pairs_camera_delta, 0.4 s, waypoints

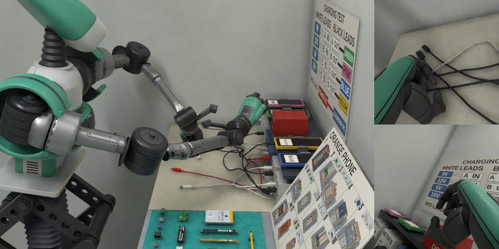R 234 -50 1560, 46 7 88, 27 -96 -7, 7, tips 17 31 106, 18 63 107, 6 43 74, -10 40 66, -21 39 60. L 57 88 1745, 38 81 44, 23 38 -89, 5, tips 18 -33 105, 18 -62 108, 6 -43 74, -10 -40 66, -21 -39 60. Base. Camera 714, -2 -93 -36

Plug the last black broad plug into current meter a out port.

R: position x=+0 y=+0 z=+0 index index_x=+0 index_y=-1 index_z=+0 middle middle_x=+0 middle_y=+0 middle_z=+1 ring ring_x=+0 ring_y=-1 ring_z=+0 little little_x=+0 little_y=+0 little_z=+0 | L: position x=+0 y=+2 z=+2 rotation rx=+0.0 ry=+0.0 rz=+0.1 grip=-5 thumb thumb_x=+0 thumb_y=-4 thumb_z=+1 index index_x=+1 index_y=+8 index_z=+0 middle middle_x=+0 middle_y=+0 middle_z=-1 ring ring_x=+0 ring_y=+0 ring_z=-1 little little_x=+0 little_y=-1 little_z=-1 | base forward=+0 left=+0 turn_left=+0.0
